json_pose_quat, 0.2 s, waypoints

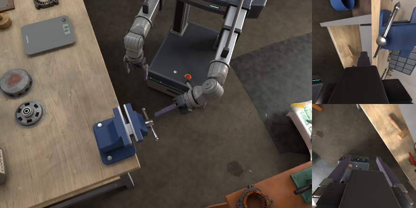R 613 -124 797, 0 0 -100, 0 -100 0, 80. L 791 64 892, 47 -65 -60, 43 -43 80, 0. Camera 1146 194 1834, -38 -15 -91, -41 91 2
{"right": {"position": [0.613, -0.124, 0.797], "rotation": [0.000, 1.000, 0.000, -0.001], "gripper": 0.080}, "left": {"position": [0.791, 0.064, 0.892], "rotation": [0.431, 0.836, 0.318, 0.118], "gripper": 0.000}}

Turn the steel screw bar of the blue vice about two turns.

{"right": {"position": [0.613, -0.124, 0.790]}, "left": {"position": [0.790, 0.064, 0.885]}}
